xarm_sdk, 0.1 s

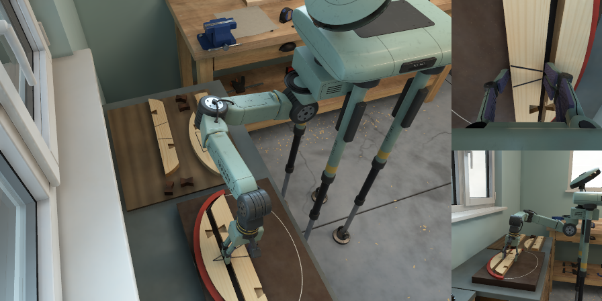R 592 421 63, 14 1 -99, 99 4 14, 66. Base. Camera 777 874 1097, -20 -62 -76, -96 29 1
arm.set_servo_cartesian([591.9, 421.2, 63.4, 171.9, -0.2, 92.1])
arm.set_gripper_position(470)
base.move(0.0, 0.0, 0.0)

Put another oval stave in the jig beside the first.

arm.set_servo_cartesian([592.4, 421.0, 64.8, 172.7, -0.2, 92.1])
arm.set_gripper_position(518)
base.move(-0.1, -0.2, 0.0)
